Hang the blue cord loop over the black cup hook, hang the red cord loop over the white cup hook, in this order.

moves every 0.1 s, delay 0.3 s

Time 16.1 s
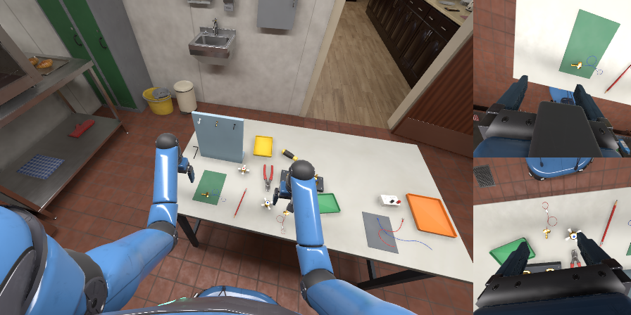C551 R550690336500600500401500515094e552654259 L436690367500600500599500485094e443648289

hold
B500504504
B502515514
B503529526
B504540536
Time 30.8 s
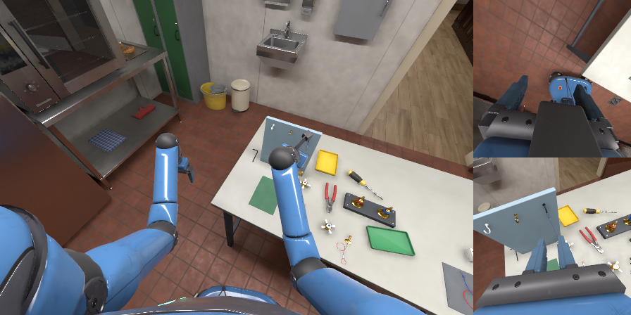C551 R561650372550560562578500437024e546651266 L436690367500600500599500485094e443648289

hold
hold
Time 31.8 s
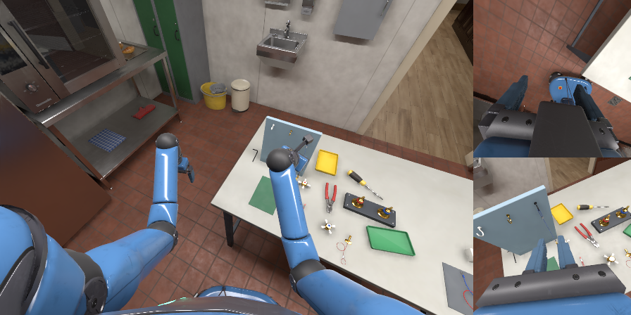C551 R562653367555563555569503428024e546652265 L436690367500600500599500485094e443648289

R520527466504532521500
R521527467507531522500
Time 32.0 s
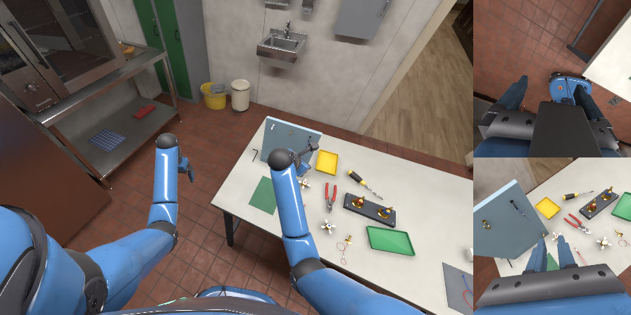C551 R566658360558570541550508414024e546651266 L436690367500600500599500485094e443648289

R521526468510531521500
R521525468510531520500
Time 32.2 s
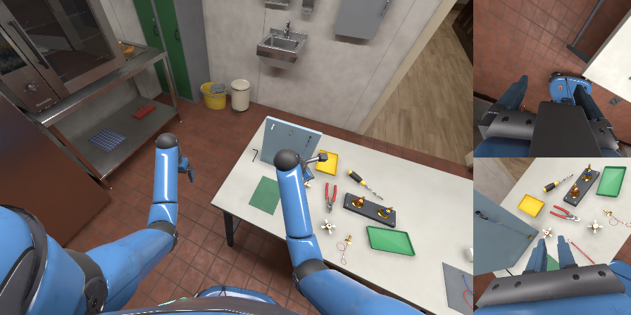C551 R570664353555578528526516405024e548652265 L436690367500600500599500485094e443648289

R522525467509531521500
R523525467507531522500
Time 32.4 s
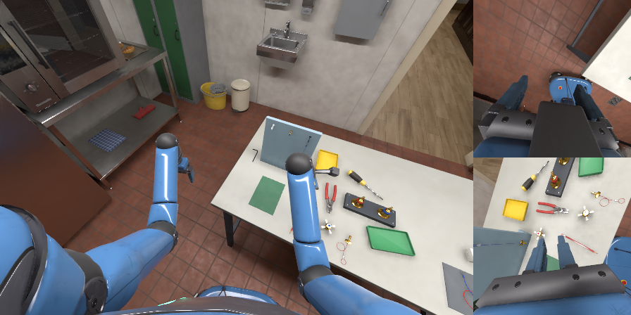C551 R575670346547586521499525403024e551653262 L436690367500600500599500485094e443648289

R523526467506531522500
R524527466505531522500
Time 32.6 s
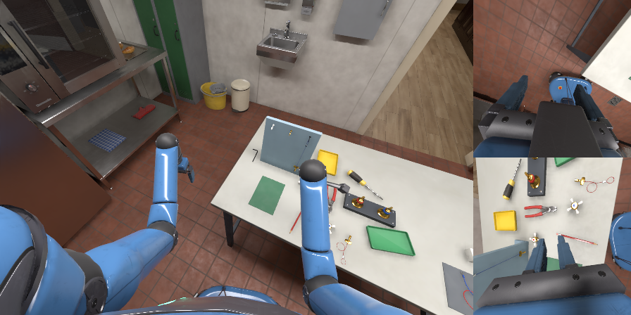C551 R580676338538591518472530409024e554655257 L436690367500600500599500485094e443648289

R525527465506531521500
R525527465507532519500
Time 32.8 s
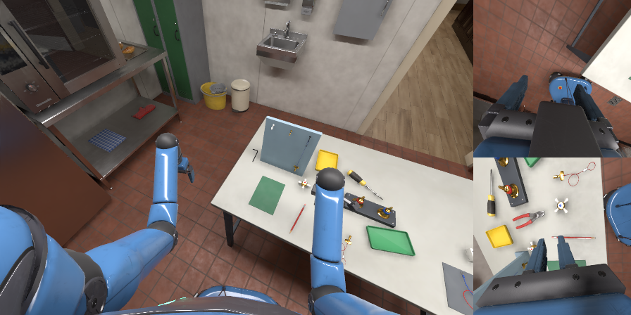C551 R585682331525596515446527420024e556656251 L436690367500600500599500485094e443648289

R525528465508534516500
R525529465510534514500
